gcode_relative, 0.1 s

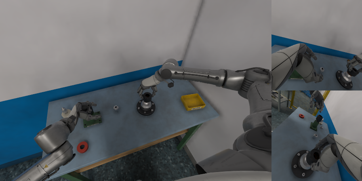R 577 -265 127, -1 -2 -100, 32 95 -2, 46, tips 13 18 134, 26 80 135, 7 80 136, -11 46 60. L 531 40 191, 15 -79 -59, -98 -18 -1, 37, tips 13 -14 134, 16 -88 135, 7 -47 80, -11 -43 71. Base. Head -20 48. Camera 130 -28 738, 63 -23 -75, -34 -94 0

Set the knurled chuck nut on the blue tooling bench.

T1 G91 G1 X0.5 Y0.4 Z2.5 A0.0 B0.1 C-4.8 S31.0
T2 G91 G1 X0.0 Y0.0 Z0.0 A0.0 B0.0 C0.0 S36.9
